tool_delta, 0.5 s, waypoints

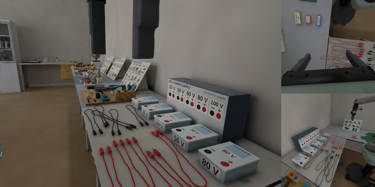R -31 -3 221, 0 100 0, -56 0 83, 110. Base. Camera 375, 1 25 97, 100 -3 0

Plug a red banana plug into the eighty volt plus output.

R494505505499500503466 B500500500
